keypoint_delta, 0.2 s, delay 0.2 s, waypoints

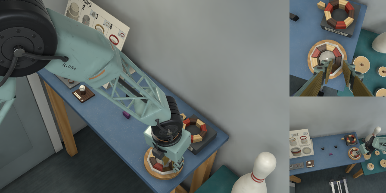R 95 1011 586, 12 98 15, 79 0 -61, 34. Base. Camera 1069, 0 75 66, 100 0 0

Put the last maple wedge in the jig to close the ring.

R508461527502502492488502477 B500500500
